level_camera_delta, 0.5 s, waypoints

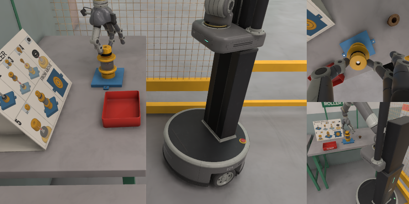R -209 465 1053, 0 100 0, 46 0 89, 47, tips 0 -36 175, 30 99 175, 0 35 178, -30 95 176. Camera 1490, 1 59 81, 100 -1 0

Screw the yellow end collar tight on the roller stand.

R500500501500412500514t500493500i500515491m500506500r500516491
